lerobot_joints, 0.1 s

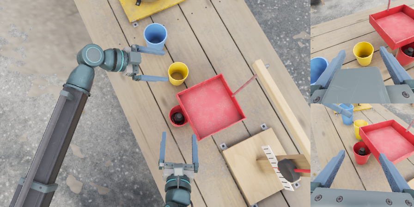R joints -1 36 61 23 -33 153, 748 -110 148, 84 22 -50, 26 -97 0, 80. L joints 2 182 229 58 -70 -78, 951 15 147, 37 -78 -50, -90 -43 -1, 80. Torso joints 438. Camera 654 -69 939, 21 8 -97, 34 -94 0
{"right_j1.pos": -0.7, "right_j2.pos": 36.0, "right_j3.pos": 60.9, "right_j4.pos": 23.3, "right_j5.pos": -32.6, "right_j6.pos": 152.9, "right_grip.pos": 100, "left_j1.pos": 2.2, "left_j2.pos": 182.3, "left_j3.pos": 228.7, "left_j4.pos": 57.9, "left_j5.pos": -69.9, "left_j6.pos": -78.3, "left_grip.pos": 100, "t1.pos": 437.8}

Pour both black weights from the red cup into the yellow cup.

{"right_j1.pos": -0.7, "right_j2.pos": 35.1, "right_j3.pos": 60.2, "right_j4.pos": 24.0, "right_j5.pos": -31.9, "right_j6.pos": 152.3, "right_grip.pos": 100, "left_j1.pos": 2.4, "left_j2.pos": 181.6, "left_j3.pos": 228.1, "left_j4.pos": 58.8, "left_j5.pos": -69.8, "left_j6.pos": -78.7, "left_grip.pos": 100, "t1.pos": 415.0}
